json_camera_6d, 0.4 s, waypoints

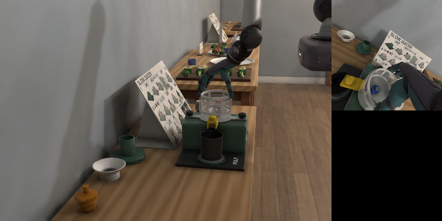R 182 -61 1449, -1 96 27, -91 -12 41, 96, tips 15 -15 122, 21 107 124, 4 104 126, -12 99 122, -28 100 105. Base. Camera 603, -3 -95 -30
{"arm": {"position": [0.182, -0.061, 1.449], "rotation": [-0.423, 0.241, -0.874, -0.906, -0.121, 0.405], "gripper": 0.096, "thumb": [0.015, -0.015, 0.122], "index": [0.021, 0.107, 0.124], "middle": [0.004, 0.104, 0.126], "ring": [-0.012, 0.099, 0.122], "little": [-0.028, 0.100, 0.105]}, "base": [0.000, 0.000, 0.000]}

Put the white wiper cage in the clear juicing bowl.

{"arm": {"position": [0.182, -0.057, 1.450], "rotation": [-0.423, 0.241, -0.873, -0.906, -0.123, 0.405], "gripper": 0.090, "thumb": [0.014, -0.007, 0.123], "index": [0.019, 0.099, 0.126], "middle": [0.005, 0.099, 0.126], "ring": [-0.012, 0.099, 0.122], "little": [-0.028, 0.100, 0.105]}, "base": [0.000, 0.000, 0.000]}
